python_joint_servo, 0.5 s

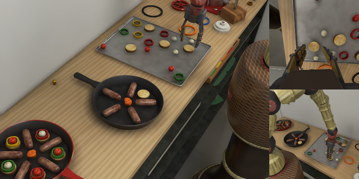R joints 51 23 44 92 1 22 -120, 346 -389 69, 0 1 -100, 93 -38 -1, 66. Torso joints 411. Base. Camera 621 1237 1226, -1 -73 -68, -100 -5 7
arm.servo_j([0.891, 0.402, 0.761, 1.605, 0.015, 0.381, -2.088])
arm.gripper.move(0.066)
torso.move(0.411)
base.move(0.000, 0.000, 0.000)

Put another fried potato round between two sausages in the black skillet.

arm.servo_j([0.889, 0.403, 0.763, 1.605, 0.003, 0.376, -2.071])
